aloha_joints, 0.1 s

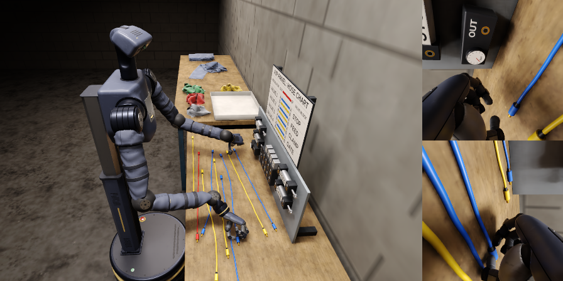R joints 4 22 -20 81 -32 -56 22, 507 -390 4, 1 -68 -73, 100 1 0, 7, tips 18 31 107, 18 63 107, 6 44 72, -10 41 64, -22 40 57. L joints 26 14 -32 67 -28 -71 28, 601 311 51, -8 64 -77, -99 -13 0, 10, tips 18 -29 107, 17 -65 108, 6 -44 74, -10 -40 66, -21 -39 60. Torso joints 824. Base. Camera 320 -1067 989, 7 84 -54, 100 -7 1
[0.448, 0.242, -0.554, 1.172, -0.483, -1.235, 0.493, 0.11, 0.018, -0.029, 0.107, 0.017, -0.065, 0.108, 0.006, -0.044, 0.074, -0.010, -0.040, 0.066, -0.021, -0.039, 0.060, 0.068, 0.381, -0.349, 1.422, -0.561, -0.985, 0.392, 0.08, 0.018, 0.031, 0.107, 0.018, 0.063, 0.107, 0.006, 0.044, 0.072, -0.010, 0.041, 0.064, -0.022, 0.040, 0.057, 0.824, 0.000, 0.000, 0.000]

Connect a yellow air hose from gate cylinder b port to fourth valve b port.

[0.448, 0.242, -0.554, 1.172, -0.484, -1.235, 0.493, 0.11, 0.018, -0.029, 0.107, 0.017, -0.065, 0.108, 0.006, -0.043, 0.075, -0.010, -0.040, 0.067, -0.021, -0.039, 0.059, 0.060, 0.397, -0.338, 1.490, -0.526, -1.028, 0.348, 0.13, 0.017, 0.027, 0.106, 0.017, 0.066, 0.107, 0.006, 0.043, 0.074, -0.010, 0.040, 0.066, -0.021, 0.040, 0.059, 0.824, 0.000, 0.000, 0.000]
